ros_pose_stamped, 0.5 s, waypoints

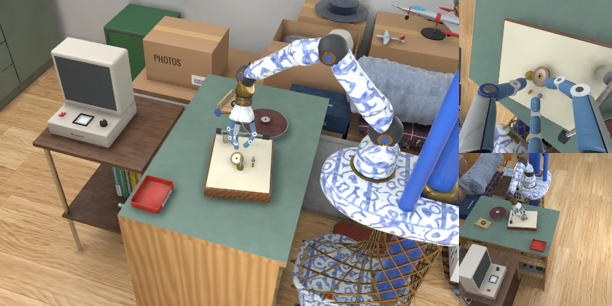R 542 64 972, -5 38 -92, -5 -92 -38, 36, tips 0 -26 146, 23 13 146, -22 13 147. Base. Camera 227 1250 2070, 21 -70 -68, -95 -31 3
pose: {position: {x: 0.5418, y: 0.0635, z: 0.9716}, orientation: {x: -0.980, y: 0.020, z: 0.030, w: 0.194}}
gripper: {position: 0.0356}
thumb: {thumb_x: 0.0000, thumb_y: -0.0255, thumb_z: 0.1462}
index: {index_x: 0.0227, index_y: 0.0133, index_z: 0.1463}
middle: {middle_x: -0.0222, middle_y: 0.0129, middle_z: 0.1466}
base: {forward: 0.0000, left: 0.0000, turn_left: 0.000}

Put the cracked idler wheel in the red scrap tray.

pose: {position: {x: 0.5395, y: 0.0525, z: 0.9652}, orientation: {x: -0.963, y: 0.118, z: 0.057, w: 0.234}}
thumb: {thumb_x: 0.0000, thumb_y: -0.0256, thumb_z: 0.1462}
index: {index_x: 0.0227, index_y: 0.0134, index_z: 0.1462}
middle: {middle_x: -0.0221, middle_y: 0.0128, middle_z: 0.1464}
base: {forward: 0.0001, left: -0.0001, turn_left: 0.000}
